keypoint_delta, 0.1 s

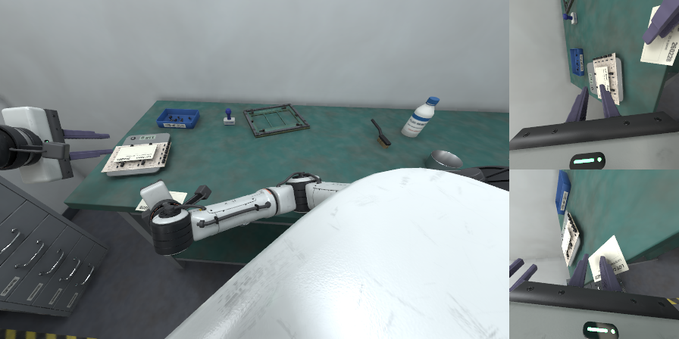R -272 439 309, -51 54 67, 33 84 -42, 28. L -390 301 371, -1 61 79, 9 79 -61, 28. Camera 466, 0 73 68, 100 0 0

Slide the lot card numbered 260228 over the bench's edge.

R499502500498498500501505496 L500500500
